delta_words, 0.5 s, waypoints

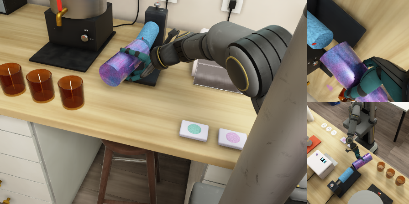R -54 449 705, -93 0 37, 1 100 0, 64, tips 13 3 105, 17 79 105, 3 79 105. Camera 575, 5 65 76, 100 -8 0

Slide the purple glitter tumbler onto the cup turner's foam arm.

R right 50 up 1 away 115 tipnear 1 cw 6 close 15t502531497i499481500m500489499
